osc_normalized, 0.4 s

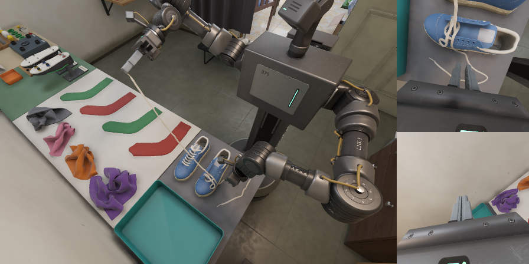R 557 -337 576, 96 8 -26, -8 -82 -56, 1. L 469 34 119, 2 -26 -97, -100 -8 0, 12. Base. Camera 767 147 920, -41 -39 -83, -65 76 -4

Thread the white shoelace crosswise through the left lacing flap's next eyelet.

[0.010, -0.077, 0.126, 0.000, 0.000, 0.000, 1.00, 0.000, 0.000, 0.000, 0.000, 0.000, 0.000, 0.79, 0.000, 0.000, 0.000]
